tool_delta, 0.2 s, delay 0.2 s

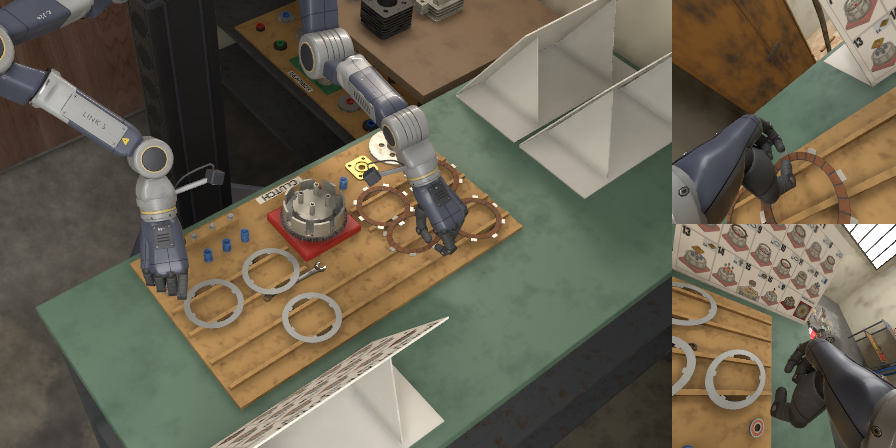R -232 1211 879, 0 100 0, 22 0 -98, 13, tips 17 27 107, 17 67 108, 6 43 75, -10 40 66, -22 40 59. L 227 1237 996, 5 100 -6, -61 8 79, 5, tips 18 -32 107, 18 -60 107, 6 -44 63, -10 -42 57, -22 -41 51. Base. Camera 1303, 3 76 65, 100 -3 0

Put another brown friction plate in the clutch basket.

R500500500500500500501t500499500i500500500m500500500r500500500l500500500 L534541435500500500495t501496497i501506497m500499499r500498499l500499499 B500500500
